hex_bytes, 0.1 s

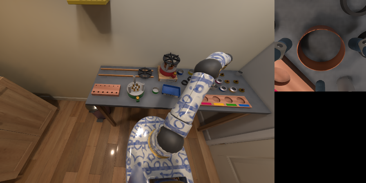R 551 618 492, 0 100 0, 92 -1 40, 98, tips 0 -57 146, 49 28 147, -49 29 147. Base. Camera 670, 0 83 56, 100 0 0

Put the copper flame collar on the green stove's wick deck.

80C80082F8008008004F6800800800800800800800800800800800800
